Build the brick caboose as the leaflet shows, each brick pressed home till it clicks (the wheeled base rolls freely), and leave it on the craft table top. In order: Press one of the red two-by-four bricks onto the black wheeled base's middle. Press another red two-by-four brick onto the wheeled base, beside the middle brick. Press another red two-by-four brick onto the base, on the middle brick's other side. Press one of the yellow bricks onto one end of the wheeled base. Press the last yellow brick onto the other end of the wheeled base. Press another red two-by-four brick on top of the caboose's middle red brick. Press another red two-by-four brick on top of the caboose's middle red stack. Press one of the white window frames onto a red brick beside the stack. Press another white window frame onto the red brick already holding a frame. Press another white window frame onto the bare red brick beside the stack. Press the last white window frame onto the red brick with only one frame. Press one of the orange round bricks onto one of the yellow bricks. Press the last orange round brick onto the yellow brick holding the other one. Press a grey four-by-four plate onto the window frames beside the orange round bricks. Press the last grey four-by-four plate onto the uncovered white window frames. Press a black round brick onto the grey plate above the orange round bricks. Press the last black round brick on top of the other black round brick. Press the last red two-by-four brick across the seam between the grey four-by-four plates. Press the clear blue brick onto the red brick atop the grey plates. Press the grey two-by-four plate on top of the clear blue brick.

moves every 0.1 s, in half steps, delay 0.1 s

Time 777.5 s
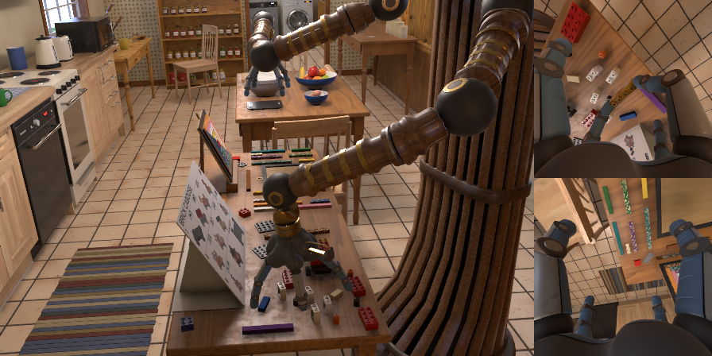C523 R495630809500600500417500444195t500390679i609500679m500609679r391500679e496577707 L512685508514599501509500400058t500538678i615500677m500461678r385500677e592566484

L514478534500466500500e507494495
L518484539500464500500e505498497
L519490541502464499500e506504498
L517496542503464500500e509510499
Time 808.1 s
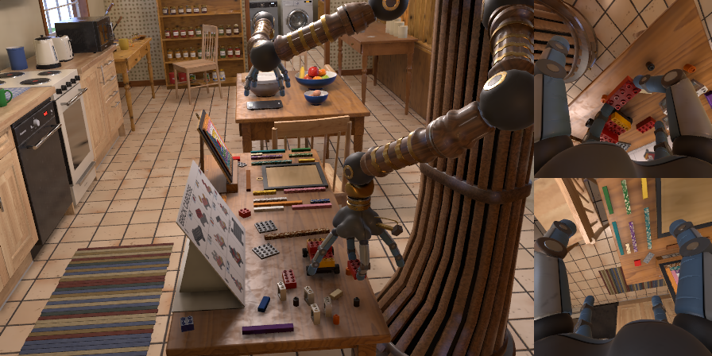C523 R495630809500600500417500444195t500390679i609500679m500609679r391500679e496577706 L551690541500600500510500400057t500538678i618500676m500462677r381500676e608562475

L503498500
L504494502500494500500
L503488505500488500500
L502484510500482500500
L502482516500476500500
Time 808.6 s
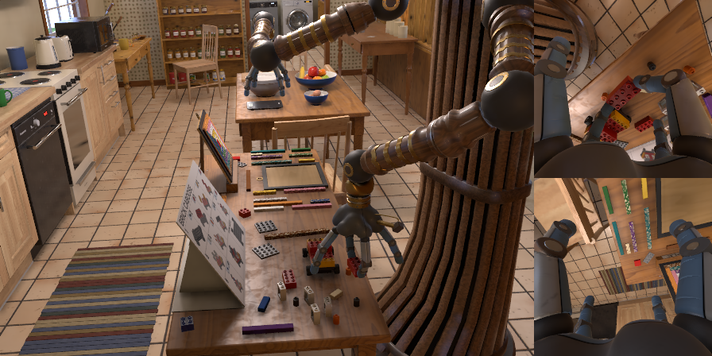C523 R495630809500600500417500444195t500390679i609500679m500609679r391500679e496577706 L551688542500600500518500402057t500538678i618500677m500462677r385500677e609563475

L502478523500470500500
L502476528500466500500
L499478530500466500500e494520509
L497478531500466500500e490518510
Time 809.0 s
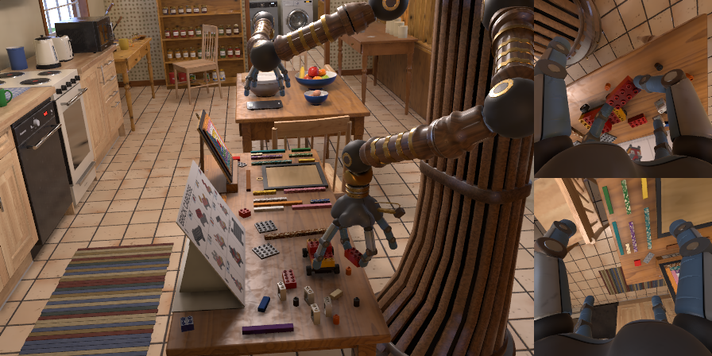C523 R495630809500600500417500444195t500390679i609500679m500609679r391500679e496577706 L550683548500600500542500409057t500538678i618500677m500462677r385500677e610567476

L494480533500464500500
L489486532500464500500
L484490529500464500500
L481496528500464500500
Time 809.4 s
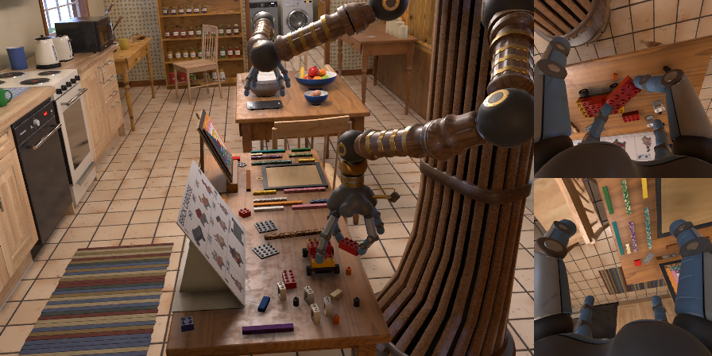C523 R495630809500600500417500444195t500390679i609500679m500609679r391500679e496577706 L548680555500600500565500424057t500538678i618500677m500462677r385500677e608573479

L477498526500466500500
L474502526500466500500
L474502526500466500500
L473502524500464500500
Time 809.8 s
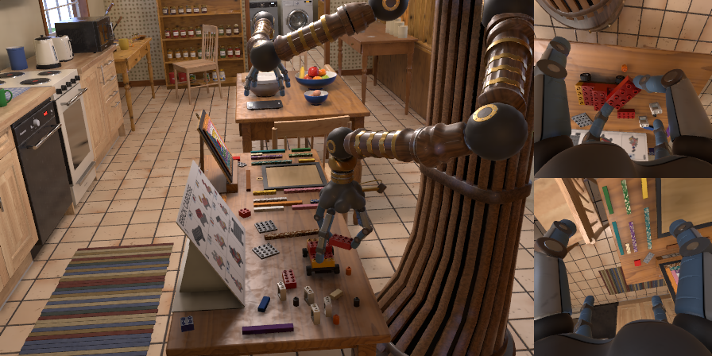C523 R495630809500600500417500444195t500390679i609500679m500609679r391500679e496577706 L542680561501600500583499444057t500538678i618500677m500462677r385500677e605581484

L474502526500464500500
L474502526498464501500e478528528
L475502527500466503500e480526527
L477502526501466502500
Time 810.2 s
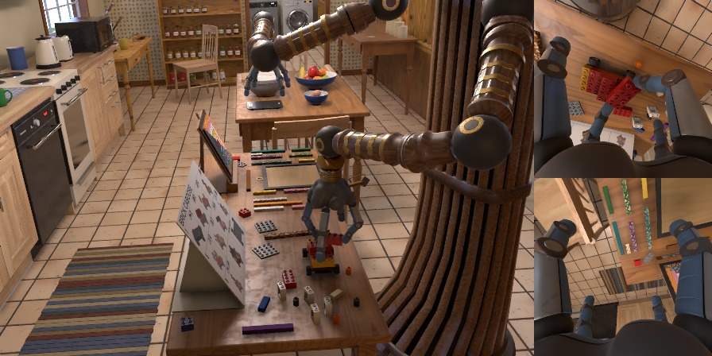C523 R495630809500600500417500444195t500390679i609500679m500609679r391500679e496577706 L535681567501600500595499469057t500538678i618500677m500462677r385500677e601588490

L477504523500468500500
L481504521498470501500
L485508518500476503500
L491510511501482502500
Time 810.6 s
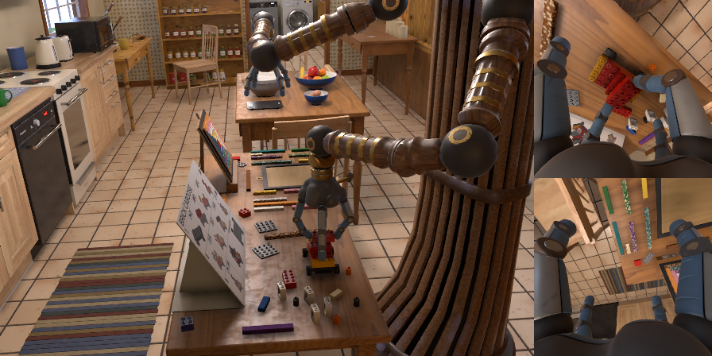C523 R495630809500600500417500444195t500390679i609500679m500609679r391500679e496577706 L530682572501600500600499492057t500538678i618500677m500462677r385500677e598594495

L496508505501488502500
L498504501500492500500
hold
L503500500
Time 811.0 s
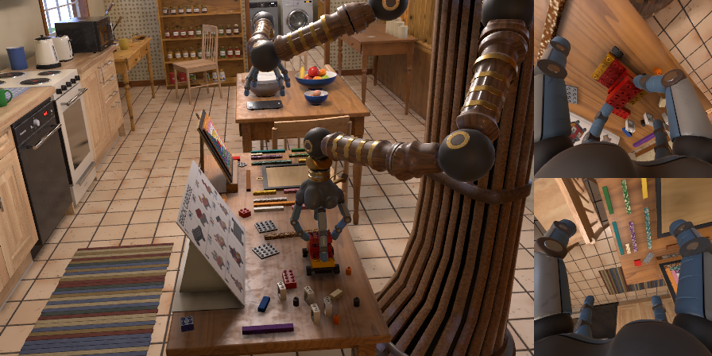C523 R495630809500600500417500444195t500390679i609500679m500609679r391500679e496577706 L529684573502600500600498499057t500538678i618500677m500462677r385500677e598596497

hold
hold
L503502500500500503500
L503504500
L503504500
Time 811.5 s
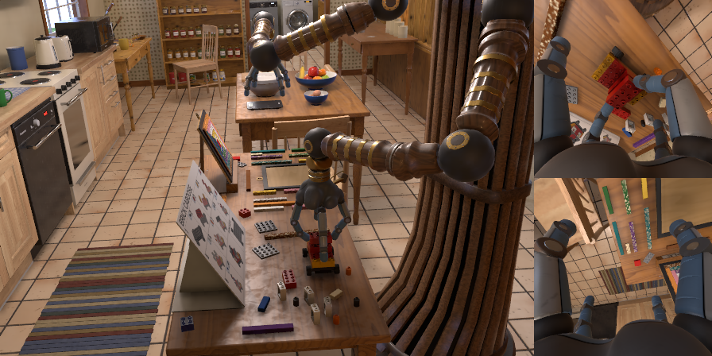C523 R495630809500600500417500444195t500390679i609500679m500609679r391500679e496577706 L530684573501600500600499499057t500538678i618500677m500462677r385500677e599597497

hold
L503502500
L502502499
L502502499
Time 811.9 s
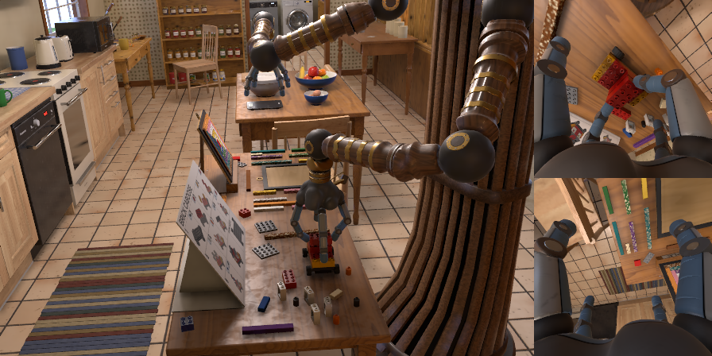C523 R495630809500600500417500444195t500390679i609500679m500609679r391500679e496577706 L530685573500600500600500499057t500538678i618500677m500462677r385500677e599597497

hold
hold
L503500498
hold
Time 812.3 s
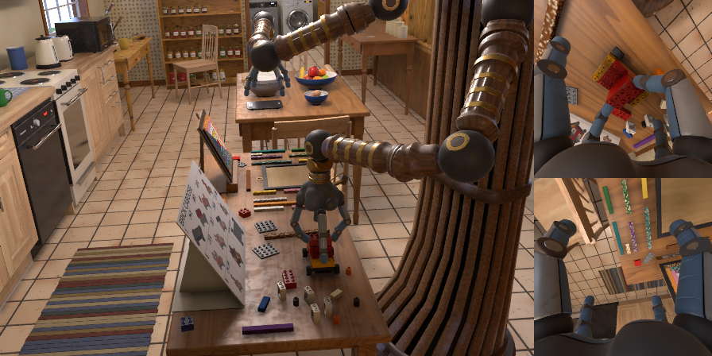C523 R495630809500600500417500444195t500390679i609500679m500609679r391500679e496577706 L529685573500600500600500499057t500538678i618500677m500462677r385500677e599597497

L502496499
L503494500
L503494500
L503496498
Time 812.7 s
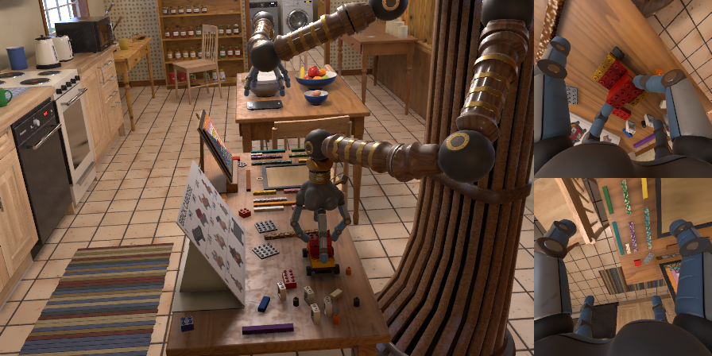C523 R495630809500600500417500444195t500390679i609500679m500609679r391500679e496577706 L530685573500600500600500499057t500538678i618500677m500462677r385500677e599597497

L503500498
L502504499
L502504499
hold
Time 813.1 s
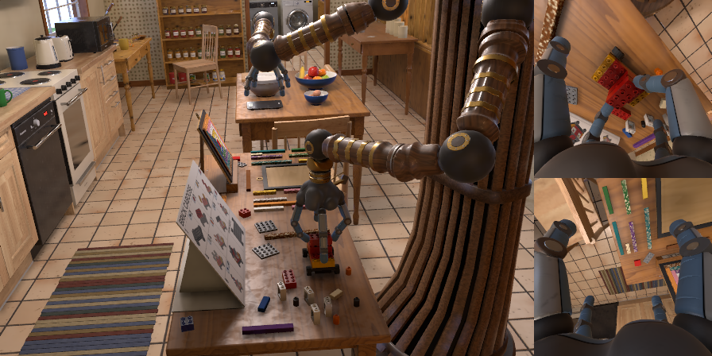C523 R495630809500600500417500444195t500390679i609500679m500609679r391500679e496577706 L529685573500600500600500499057t500538678i618500677m500462677r385500677e599597497

hold
L503500500
hold
L503504498
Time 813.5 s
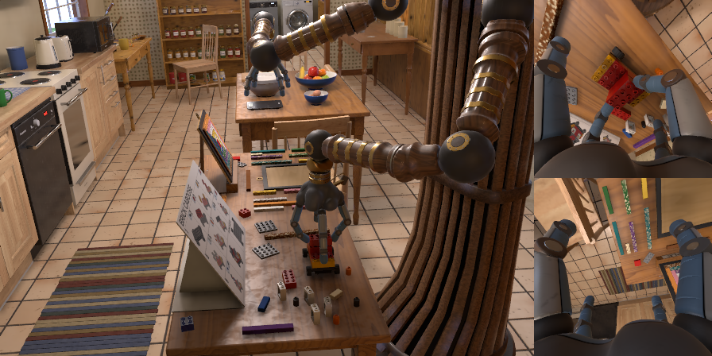C523 R495630809500600500417500444195t500390679i609500679m500609679r391500679e496577706 L529685573500600500600500499057t500538678i618500677m500462677r385500677e599597497

L503506498
L502508499e491498504
L502510499
L503512498
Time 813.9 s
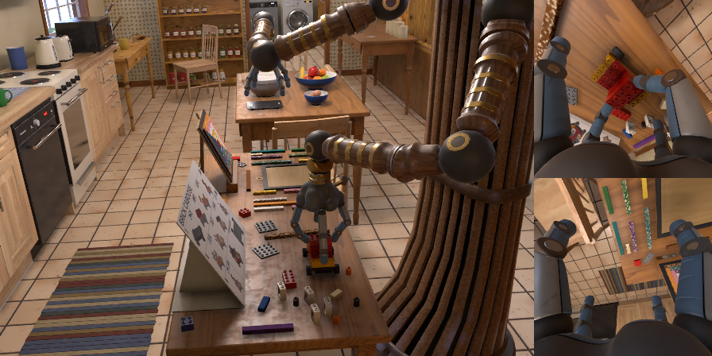C523 R495630809500600500417500444195t500390679i609500679m500609679r391500679e496577706 L529686573500600500600500499057t500538678i618500677m500462677r385500677e598597497

L503516498
L503518498
L503520498
L504520499
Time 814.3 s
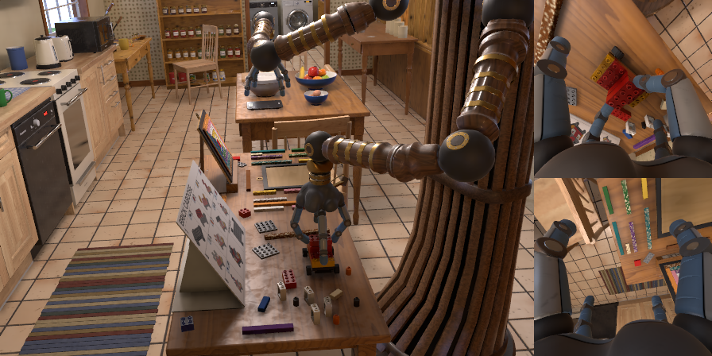C523 R495630809500600500417500444195t500390679i609500679m500609679r391500679e496577706 L529687573500600500600500499057t500538678i618500677m500462677r385500677e599597497

L504520499
hold
hold
L503510498
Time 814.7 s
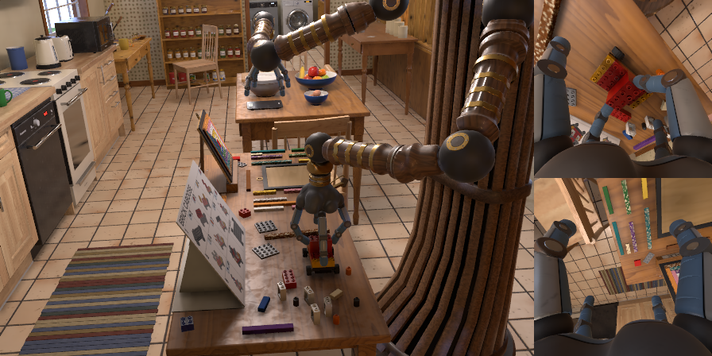C523 R495630809500600500417500444195t500390679i609500679m500609679r391500679e496577706 L529687573500600500600500499057t500539677i618500677m500462676r385500677e599598497

L503504498
L504500499
L504498499
L503498500
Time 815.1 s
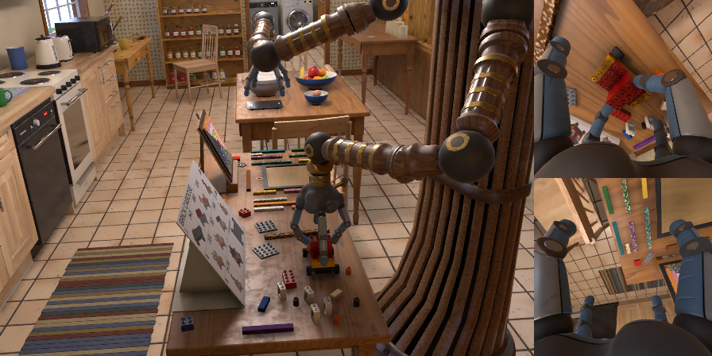C523 R495630809500600500417500444195t500390679i609500679m500609679r391500679e496577706 L529687573500600500600500499057t500539678i618500677m500462677r385500677e599598497

hold
hold
hold
L503498498499500498500
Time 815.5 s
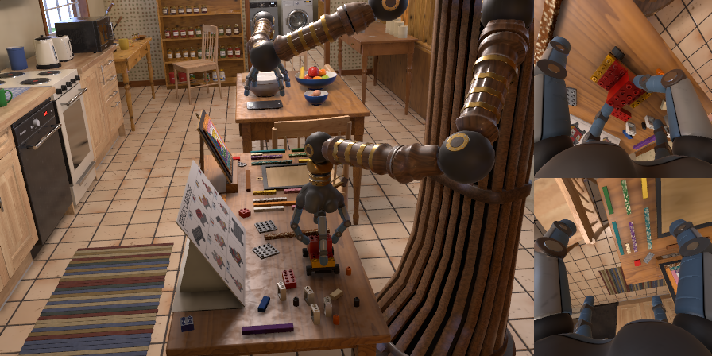C523 R495630809500600500417500444195t500390679i609500679m500609679r391500679e496577706 L529687573500600500600500499057t500539678i618500677m500462677r385500677e599598497

hold
L503498500500500500500t500489496m500516494
Lt500501500m500501500
Lm500499500
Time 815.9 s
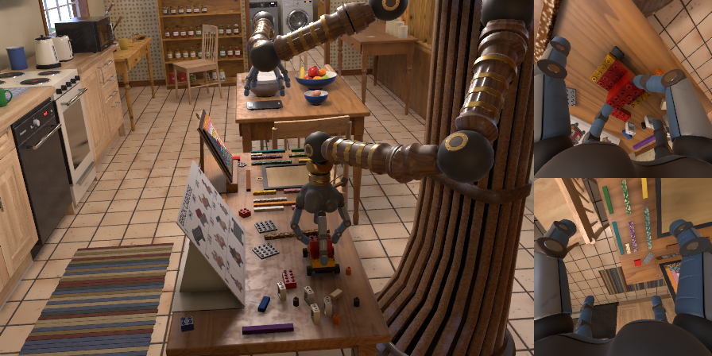C523 R495630809500600500417500444195t500390679i609500679m500609679r391500679e496577706 L529687573501600500600499499058t500539678i618500677m500462677r385500677e599597497

Lt500501500m500498500
Lt500501500m500498500
Lt500502500i502500499m500498500r498500499
Lt500503500m500497500
Li505500497m500498500r495500498
Lt500502500i515500491m500497501r486500493
